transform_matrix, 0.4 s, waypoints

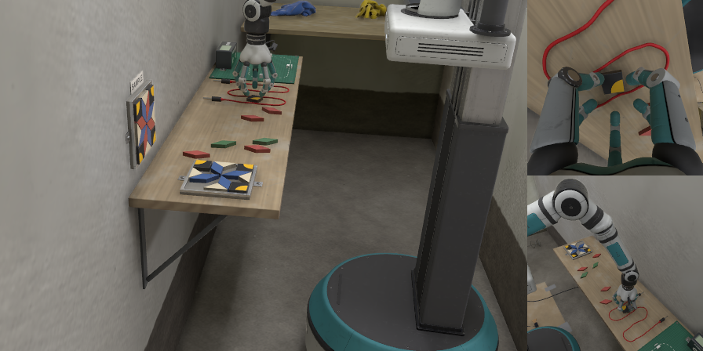R 549 -213 45, 0 0 -100, -15 99 0, 63, tips 0 -40 147, 38 -12 146, 24 32 147, -23 32 147, -38 -12 146. Base. Camera 239 1623 645, 13 -89 -44, -99 -16 4
matrix: -0.988 -0.154 0.000 0.549 -0.154 0.988 -0.001 -0.213 0.000 -0.001 -1.000 0.045; gripper: 0.063; thumb: 0.000 -0.040 0.147; index: 0.038 -0.012 0.146; middle: 0.024 0.032 0.147; ring: -0.023 0.032 0.147; little: -0.038 -0.012 0.146
base: 0.000 0.000 0.000

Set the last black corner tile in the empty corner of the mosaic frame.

matrix: -0.985 -0.170 -0.001 0.549 -0.170 0.985 0.005 -0.235 0.000 0.005 -1.000 0.034; ring: -0.023 0.032 0.146
base: 0.000 -0.001 0.000
